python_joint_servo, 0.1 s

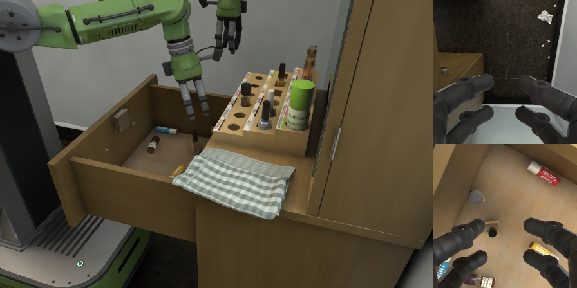R joints -43 -12 67 42 138 105 -108, 451 98 139, 23 0 -97, 46 -88 10, 38, tips 19 -27 147, 18 27 147, -18 27 147, -18 -27 147. L joints 25 -11 58 68 65 -154 -50, 453 371 211, 0 0 -100, -1 100 0, 23, tips 19 20 146, 18 -19 146, -18 -19 147, -18 20 147. Torso joints 618. Base. Camera 725 -613 564, -24 78 -57, 95 30 1
right.servo_j([-0.756, -0.215, 1.170, 0.725, 2.412, 1.826, -1.880])
right.gripper.move(0.038)
right.move_thumb(0.019, -0.027, 0.147)
right.move_index(0.018, 0.027, 0.147)
right.move_middle(-0.018, 0.027, 0.147)
right.move_ring(-0.018, -0.027, 0.147)
left.servo_j([0.438, -0.185, 1.014, 1.180, 1.136, -2.681, -0.868])
left.gripper.move(0.023)
left.move_thumb(0.019, 0.020, 0.146)
left.move_index(0.018, -0.019, 0.146)
left.move_middle(-0.018, -0.019, 0.147)
left.move_ring(-0.018, 0.020, 0.147)
torso.move(0.618)
base.move(0.000, 0.000, 0.000)

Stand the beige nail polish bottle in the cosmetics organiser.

right.servo_j([-0.713, -0.083, 1.089, 0.577, 2.506, 1.894, -2.032])
right.gripper.move(0.037)
right.move_thumb(0.019, -0.026, 0.147)
left.servo_j([0.438, -0.186, 1.015, 1.180, 1.137, -2.682, -0.867])
left.move_thumb(0.019, 0.019, 0.146)
